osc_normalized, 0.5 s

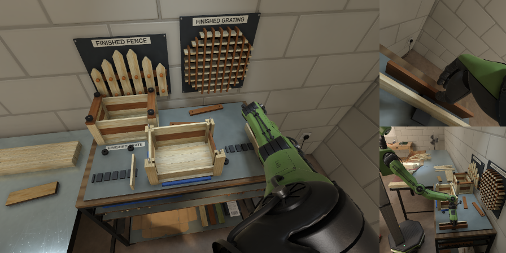R 372 -677 923, -6 -1 -100, -45 -89 4, 15, tips 15 32 125, 24 62 126, 6 62 125, -10 40 66. Base. Head -35 47. Camera 115 -46 1615, 56 -39 -73, -58 -82 0

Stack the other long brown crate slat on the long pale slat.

[-0.004, 0.007, -0.080, 0.021, -0.024, 0.001, 0.70, 0.000, 0.000, 0.000, 0.000, 0.000, 0.000, 0.000, 0.000, 0.000, 0.000, 0.000, 0.000, 0.000, 0.000, 0.000, 0.000, 0.000]
